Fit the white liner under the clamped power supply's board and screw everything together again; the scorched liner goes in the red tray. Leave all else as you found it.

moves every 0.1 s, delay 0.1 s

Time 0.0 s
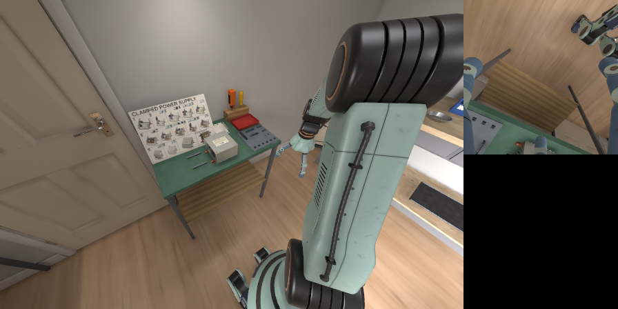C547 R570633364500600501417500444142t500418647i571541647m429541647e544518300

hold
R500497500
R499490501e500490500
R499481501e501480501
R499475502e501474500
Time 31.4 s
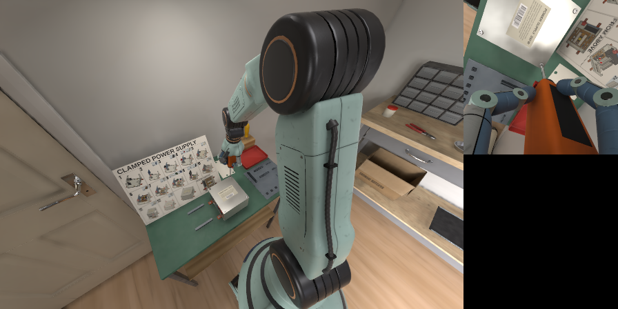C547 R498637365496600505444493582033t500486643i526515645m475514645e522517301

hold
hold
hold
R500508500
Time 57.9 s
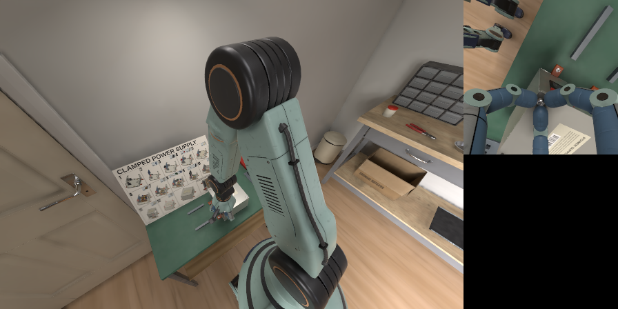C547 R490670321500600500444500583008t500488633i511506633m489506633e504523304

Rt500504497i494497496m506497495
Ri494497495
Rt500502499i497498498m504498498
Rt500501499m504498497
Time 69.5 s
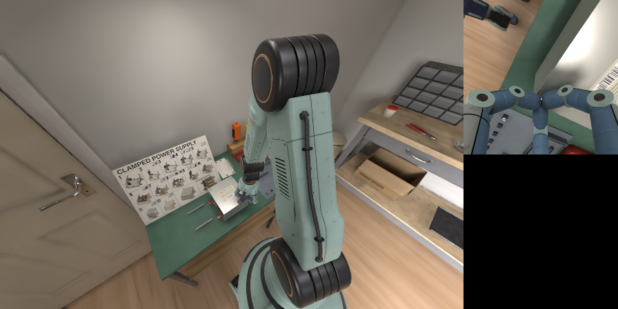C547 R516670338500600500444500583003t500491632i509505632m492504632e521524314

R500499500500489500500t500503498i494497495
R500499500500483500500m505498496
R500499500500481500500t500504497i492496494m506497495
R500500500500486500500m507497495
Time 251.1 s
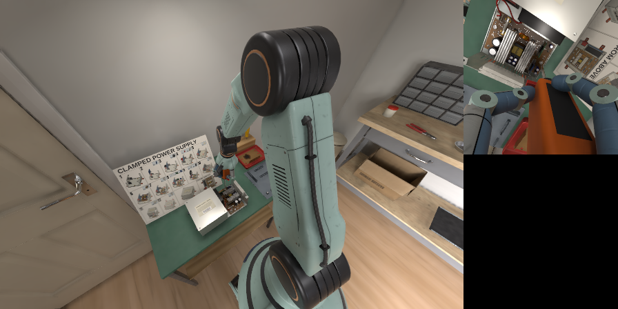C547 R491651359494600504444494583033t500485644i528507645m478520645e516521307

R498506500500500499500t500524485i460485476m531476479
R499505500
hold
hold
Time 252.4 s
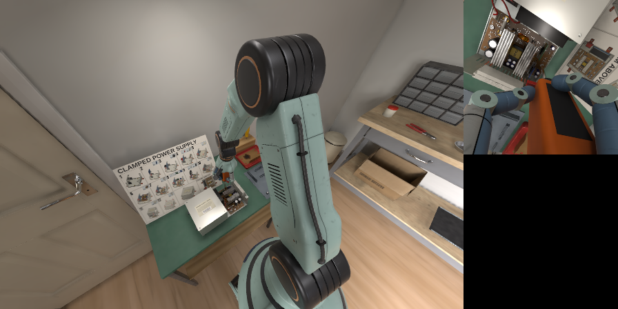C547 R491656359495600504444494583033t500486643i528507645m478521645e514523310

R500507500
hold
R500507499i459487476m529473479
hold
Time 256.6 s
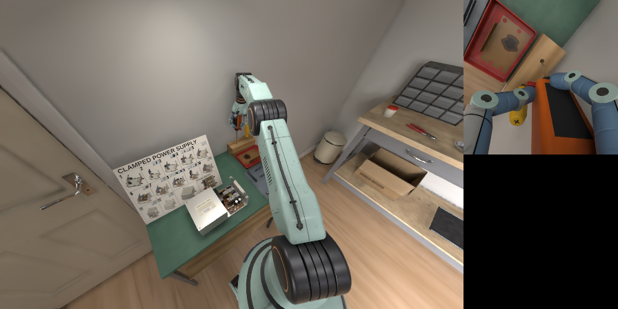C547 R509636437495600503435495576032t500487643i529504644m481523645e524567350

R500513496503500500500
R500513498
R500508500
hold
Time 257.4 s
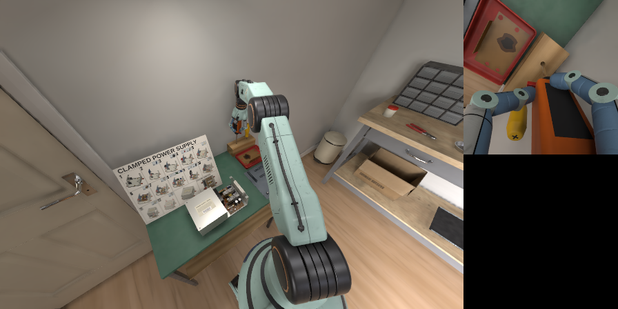C547 R509643436495600507435492576032t500487643i529504644m481524645e524563348

R500526500
R500525500
R500520500
R500514499
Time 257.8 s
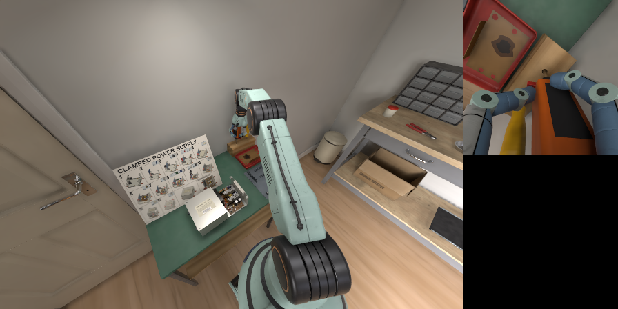C547 R509654436496600506435492576032t500487643i529504644m481524645e523567349

R500506499
hold
R500499500
hold
R500500500t500518489i469488484m524483486
Rt500506497i489495497m509494497
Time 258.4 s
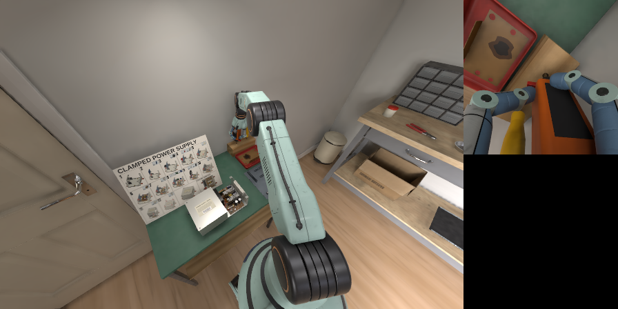C547 R509657436496600507435492576033t500487643i529504644m481524645e523568350

Rt500499500i501500500m499500500
Rt500497500i502502500m498501500
Rt500495500i503503500m496502500
Rt500477501i511511500m485504500
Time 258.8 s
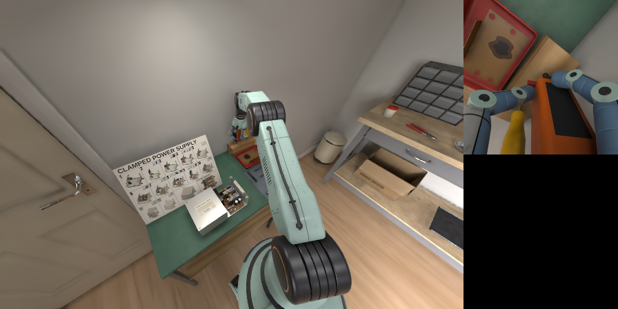C547 R509657436496600507435492576038t500484644i532505645m478525645e523568350

Rt500478502i509515501m482501500
Rt500484502i503512501m489497501
Rt500494502i497506501m498494501
Rt500498501i496502501
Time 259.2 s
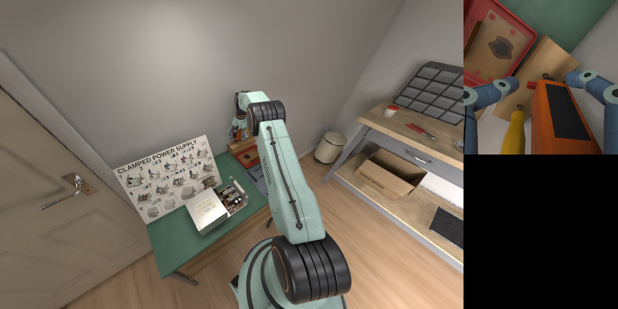C547 R509657436495600507435492576068t500462646i539519646m463524646e523568350

hold
Ri498500500
Rt500499500i499500500m500499500
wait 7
R500484500t500505500i495498500m504497500
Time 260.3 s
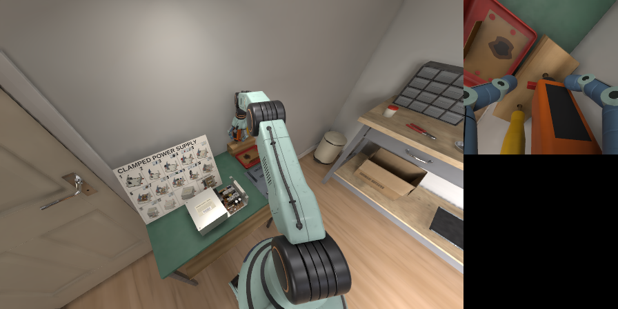C547 R509657436495600507435492576064t500460647i535520647m465520647e523568350

R500466500
R500451500t500505500i495498500m505497500
R499444499t500505500i499500500m505498500
R497445494499505501500t500505500i501501500m505498500
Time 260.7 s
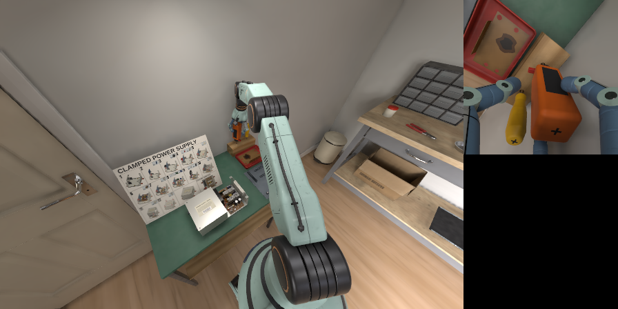C547 R509641436495600507435492576054t500465646i531518647m469517647e524563348

R493455486498510502500t500505500m505498500
R484479468497516502500t500505500i501500500m505497500
R476504452496520502500t500505500m504497500
R473514445496521502500t500505500m504497500
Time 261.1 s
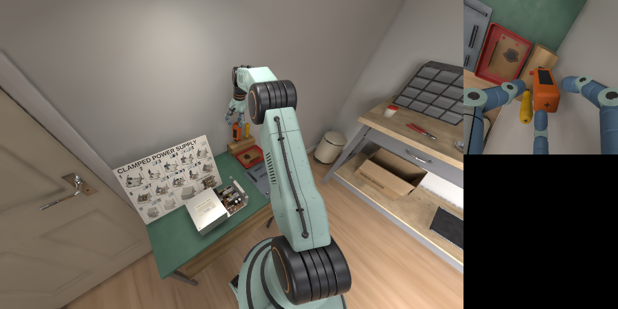C547 R504627426494600505450492586047t500472646i532519647m475515647e522550340

R473516443496521502500t500505500m505497500
R474516444495521502500t500505500m505497500
R473516445495522502500t500505500m505497500
R472516444495522502500t500505500m505497500
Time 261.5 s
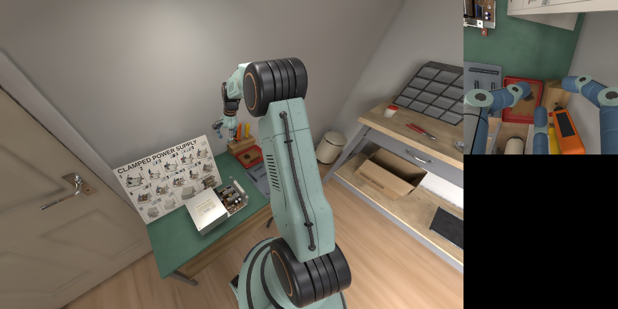C547 R492634401492600502481496598038t500478646i532518647m480511647e518535326

R473516444495522502500t500505500m505497500
R474516444494522501500t500505500m505497500
R473516444494522501500t500505500m505497500
R472516444494521501500t500505500m505497500
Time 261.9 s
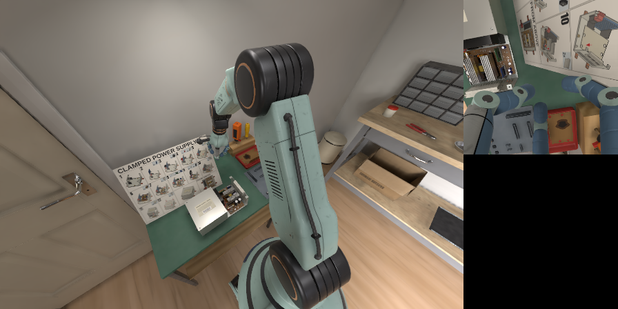C547 R479641377490599498515503599030t500484647i532518647m486508647e514527316

R473516445495521501500t500505500m505498500
R473517444494522501500t500503498i493496498m506497497
R474516445494521501500t500513493i480488493m517490489
R473516444494521500500t500501500i496498500m500499500
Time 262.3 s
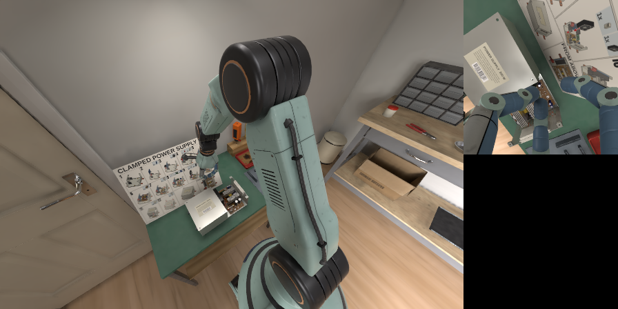C547 R467649352487599494545511588018t500490645i528516646m493505646e509524307

R473516444494522500500i499499502
R473516445494522500500i502501503
R474515448494520500500t500499501i498499501m498501501
R478512456495517500500i496498500
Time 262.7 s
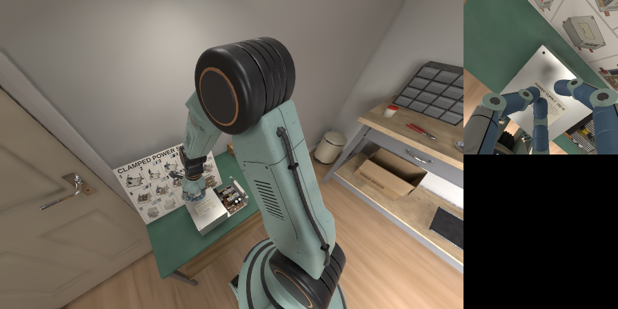C547 R455656328485598491571517568014t500490646i523513646m492504646e502523301

R483510466496513500500i496498500
R491506481497507501500i496498500
R497502494i496498500
Ri496498500
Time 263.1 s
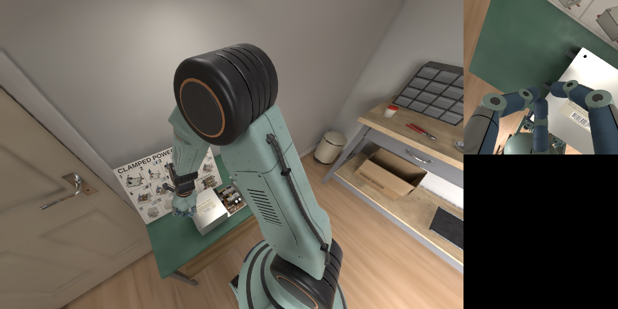C547 R449660315484598489581520555012t500490647i519511646m492505646e496524297

R500499501500500500500i496498500
Ri496498500
Ri496498500
R500502500i496497500
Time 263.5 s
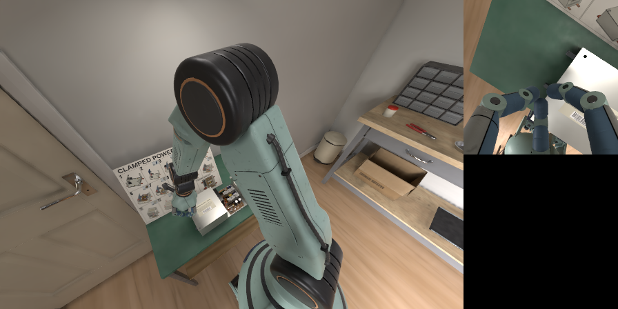C547 R449659316483598489581520555008t500490647i514508647m492505646e496524297

R498512498i496497500
R497522497500501501500t500504498i496497498m504497498
R501525500t500501500i497499500m499500500
R508522504t500499500m499500500
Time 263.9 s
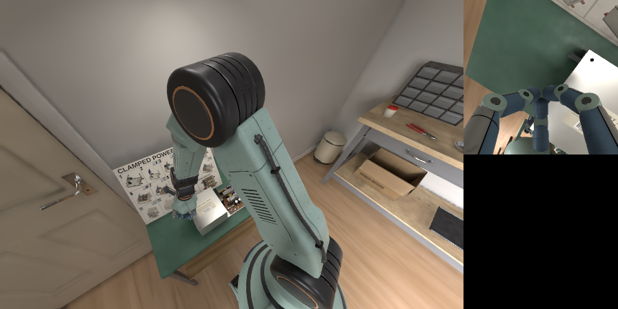C547 R448666315483598489581521554003t500491646i510505646m493504646e493527299

R516513510
R522504515t500499500
R522500515
R518500512i501502501m500502501
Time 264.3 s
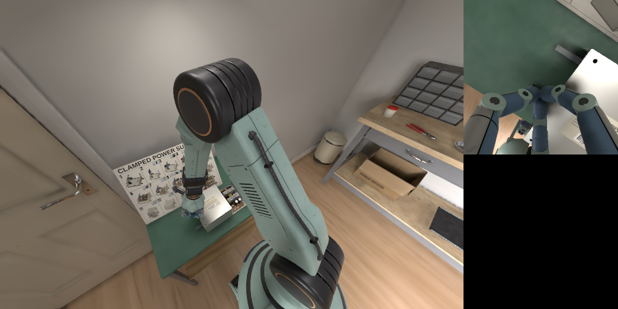C547 R456670320482598489581521554003t500490646i508504646m492504646e493530304

R509499506i501502501
R502496501
R500493500
R501493501500500499500
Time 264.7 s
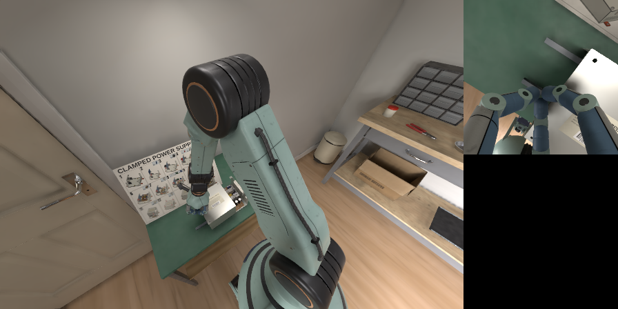C547 R459669322482598489581521554004t500490646i509505647m492505647e496529305

R501496501504500493500
R501499500508499486500
R499500499511499483500
R499501500513500481500i500499500
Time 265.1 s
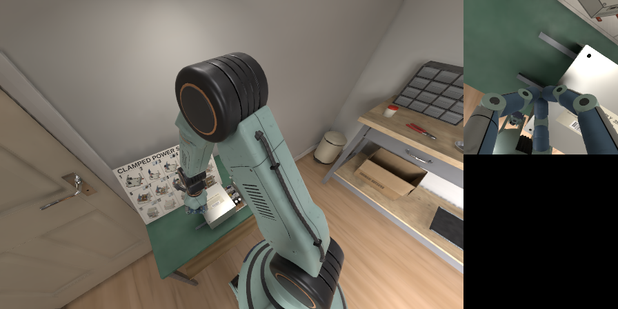C547 R460668322496600496583506556004t500490646i509506647m492506647e494527302

R499501501514500481500
R500501501514500481500
R500501500514500481500
R500502501514500481500
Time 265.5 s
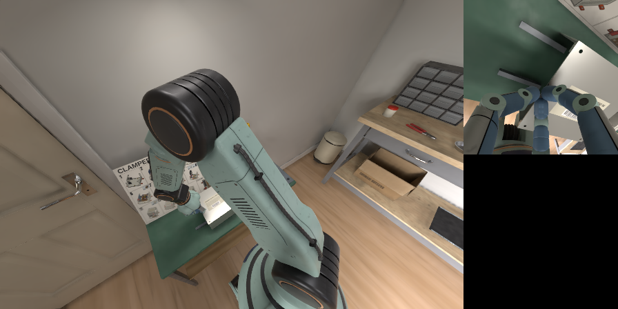C547 R461668323524596515580472554004t500490646i509505647m492506647e485531296

R504502503511500485500
R510503506507500490500
R515502510504500495500
R519502512
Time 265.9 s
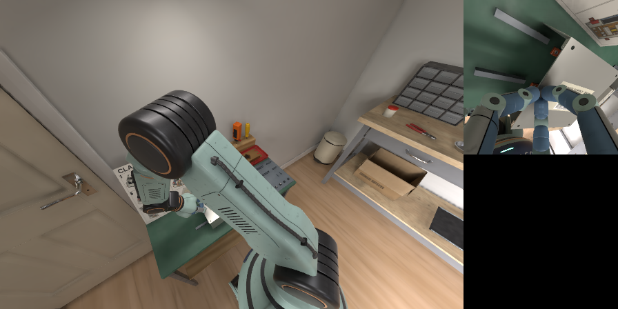C547 R464669325541587528572450548004t500490646i509505647m492506647e476537294

R520501513t500500501
R519500512
R513500508
R505501503
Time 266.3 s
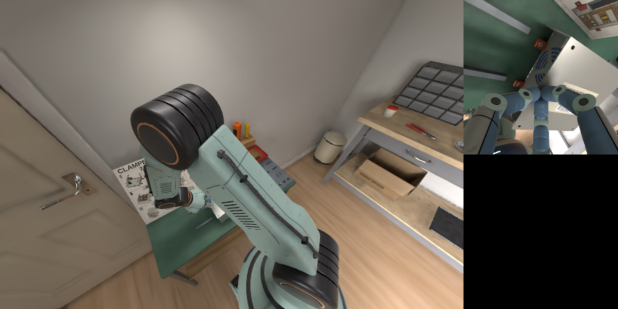C547 R472669330542586529572449548004t500490647i509505647m492506647e478536297

R501501501
hold
Rt500499500
R503501502i500501500
R505501504
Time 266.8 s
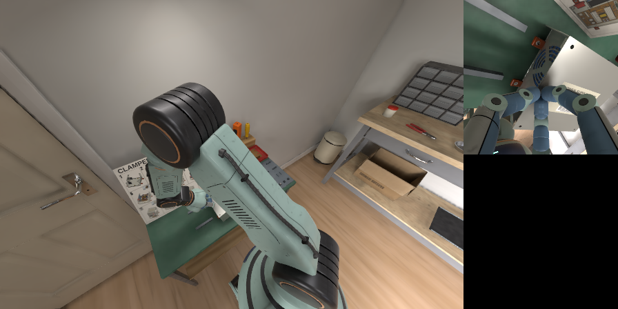C547 R472669331542586529572449548004t500490647i508505647m492506647e479536297

R507500505
R507500505i501500500m500499500
R507499505
R508498505m499499500
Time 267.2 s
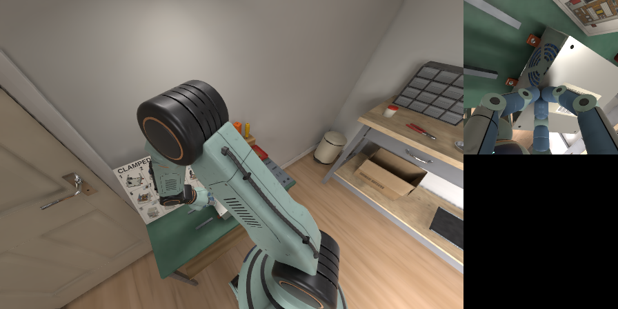C547 R474668332542586529572449548004t500490646i508505647m492506647e481535298

R508499505
R507500504
R505500504
R504500503
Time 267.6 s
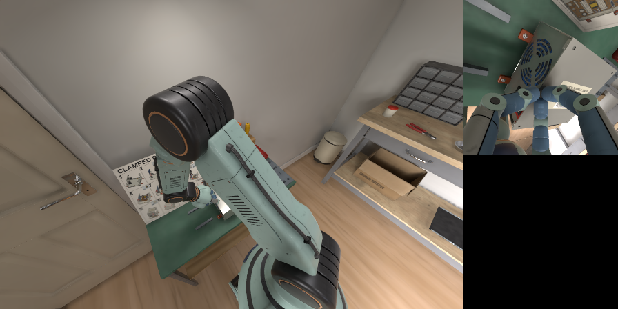C547 R477667334542586529572449548004t500490647i509505647m491505646e482534299

R501497501
R499494499
R498495499t500501500
hold
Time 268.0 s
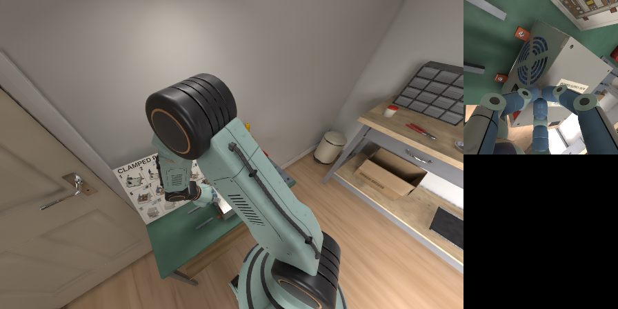C547 R478666335542586529572449548005t500489647i509505647m491505646e484533299

hold
R500500500
R500499500
R501491500498500503500
R501481501495500506500
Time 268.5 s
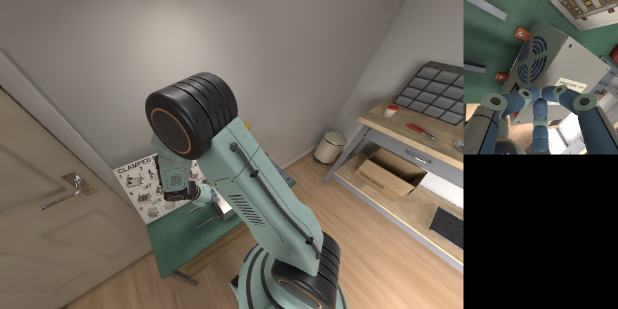C547 R478665334542586529572449548004t500490647i509505647m491505646e484533299

R502481501493496507500
R501487501491491506500
R500493500491488504500
R500496500491487503500
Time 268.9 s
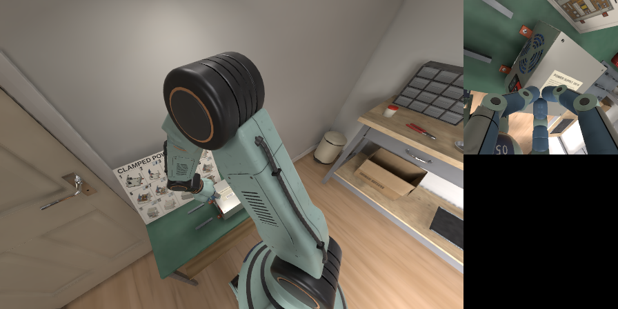C547 R478658335532592522572461557004t500490647i509505647m491505646e493526297

R501497501491486504500
R501498501491486504500
R501498500492486504500
R500498500492485504500
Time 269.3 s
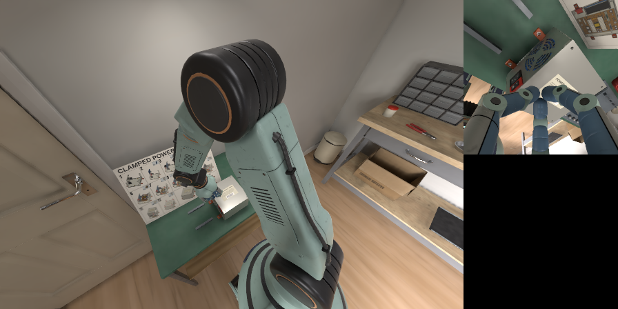C547 R478657335523596516560473575004t500490647i509505647m491505646e499523297

R500497501493484504500
R501497501493485505500
R501498500493485505500
R501498500494485505500
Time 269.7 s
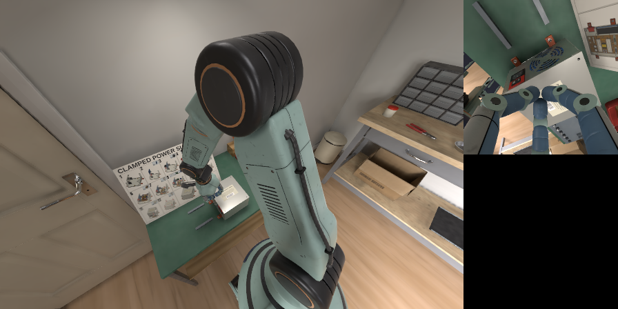C547 R478656335514599509542486590004t500490647i509505647m491505646e503521297

R500498501494485505500
R500498501494485506500
R501498500495487506500
R501498500497489504500
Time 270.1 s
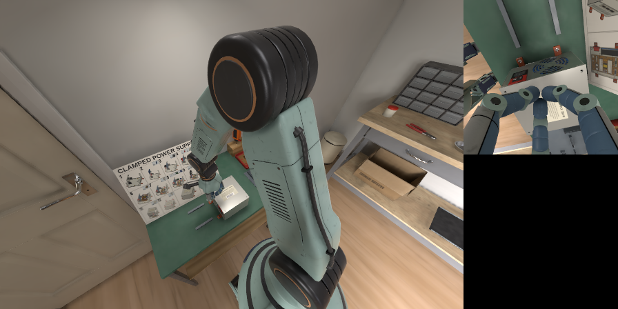C547 R478655335504600503521497598004t500490647i509505647m491505647e507520298

R500499500498493502500
R500500500
hold
hold
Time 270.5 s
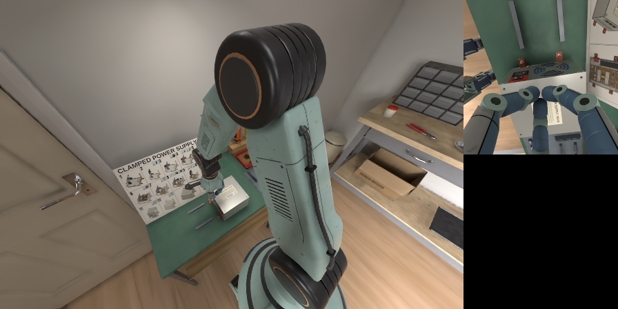C547 R478655335500600500511500599004t500490647i509505647m491505647e508519299

Rt500498501i502501501m498501501
Rt500484505i514508505m486509505
Rt500460507i536521507m464521507
Rt500444502i552530502m448530502
Rt500448495i549528495m451528495
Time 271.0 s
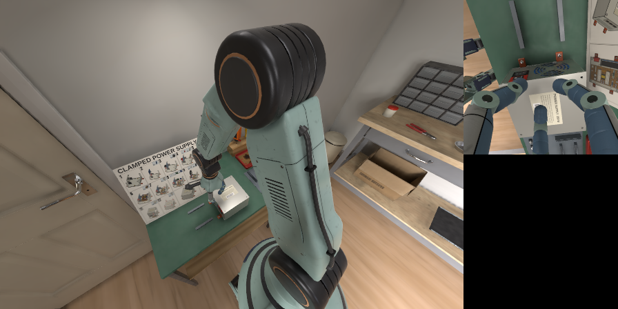C547 R478655335500600500511500599056t500463654i531518653m469517653e508519299

Rt500465492
hold
Rt500494498
hold
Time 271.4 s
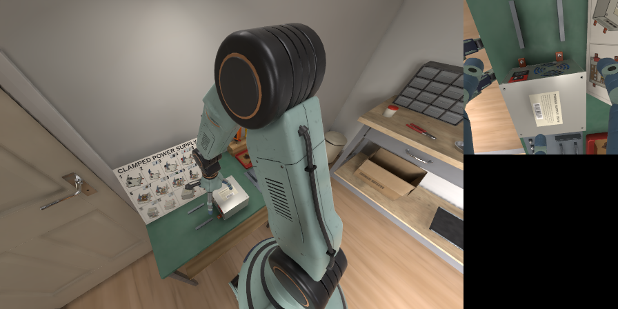C547 R478655335500600500511500599142t500419647i570540647m430540647e508519299

hold
hold
R514500505500497500500t500510500i492496500m508496500
R529500511500493501500t500512500i490494500m510494500
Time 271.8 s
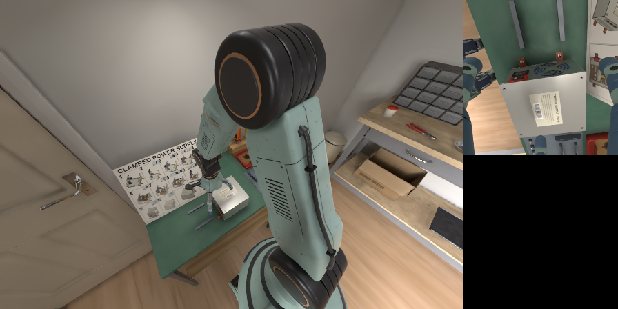C547 R479655335500600500510500599142t500418647i571541647m429540647e508519299

R537500515500492501500t500511500i491495500m509495500
R539500515500492500500t500508499i491495499m509495499
R539500515500492499500t500506500i491495500m509495500
R540500516500492499500t500505500i491495500m509495500
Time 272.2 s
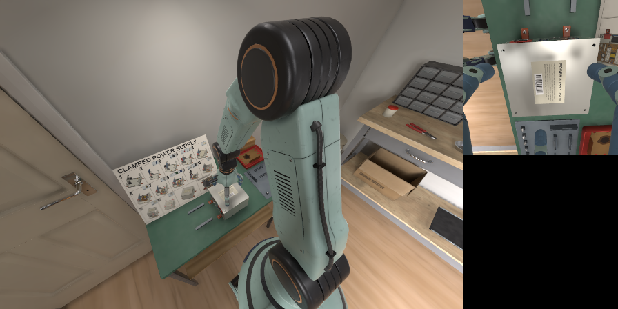C547 R495655341499600499498501600117t500433647i557533647m443533647e515518301

R540500516500491499500t500506500i490494500m510494500
R540501516500491500500t500507500i491495500m510495500
R539503515501492500500t500508500i490495500m510495500
R539505515501492499500t500508500i490494499m510494499
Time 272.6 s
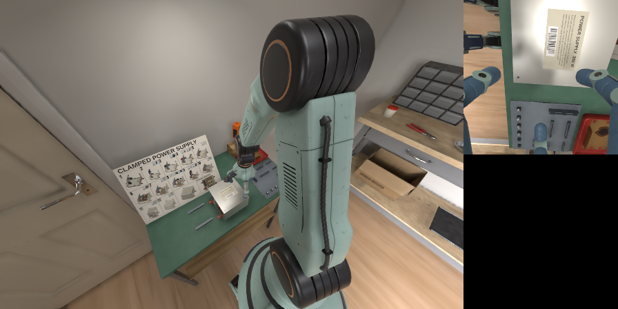C547 R512655348499600499485501599095t500441647i546527647m454527647e523518304

R539508515500491499500t500508500i490494496m510494495
R539510515500491499500t500508500i490494491m510494491
R538512515500492499500t500508500i489493487m511493487
R537514515500492499500t500511494i490494489m510494490
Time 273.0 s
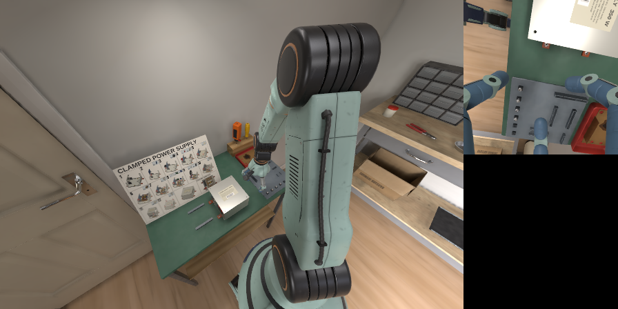C547 R530659354499600499472500596068t500451647i533519641m467519640e530520310

R536516515501491499500t500512491i491495494m509495494
R536518514501491499500t500512488i491495498m509495498
R536518514500492499500t500512491i489494500m511494500
R536518514500492500500t500509495i490494500m509495500
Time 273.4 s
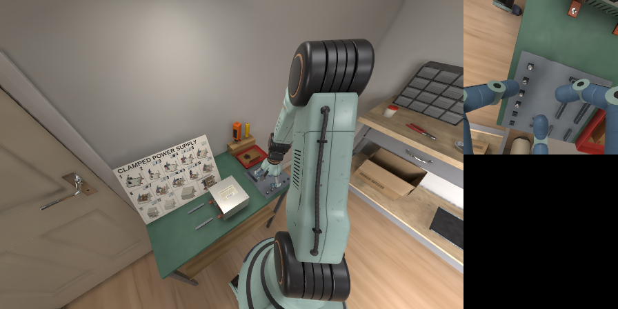C547 R546666360500600499460501592040t500466636i522512633m479512632e538526319

R536518514501492500500t500507498i496498500m504497500
R536518514501492499500t500505500i497498500m503498500
R533517513500492499500t500505500
R529515511500493499500t500505500
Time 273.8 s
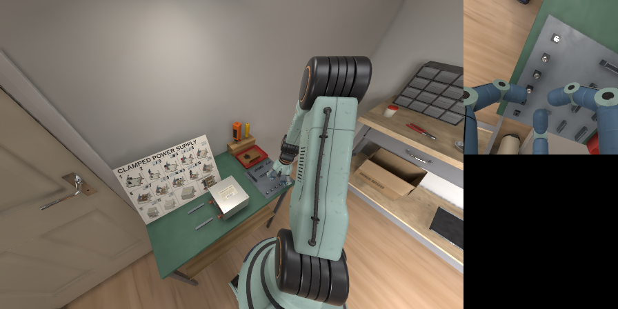C547 R562674366500600499449500586023t500475633i515508633m485508633e547534327

R517509507501496499500t500507500
Rt500506500
R500499500t500501499i499500499m501500499
R500499500500500500500t500502498i495497497m505497497
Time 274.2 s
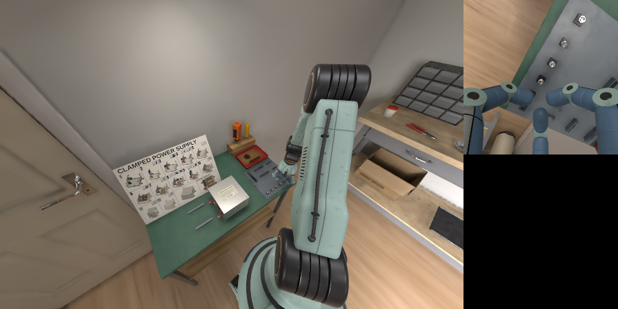C547 R568677369500600500444500583017t500482633i514508633m486508633e552538331

Rt500502500i499500500m501500500
Ri501500501m499501501
R500502500
R500508499
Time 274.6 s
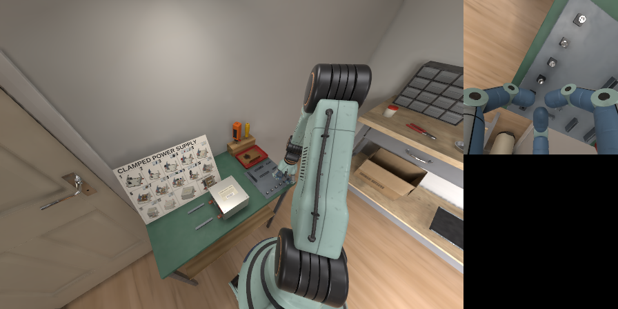C547 R568677369500600500444500583014t500484633i512507632m488507632e552538331

R500515500
R500517501
R500516500
R500509499
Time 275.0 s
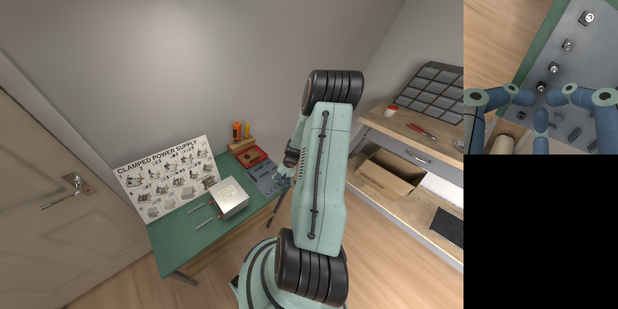C547 R568683369500600500444500583015t500484633i513507633m487508633e553542334

R499503499
hold
R500500500
R501501500
R500506500
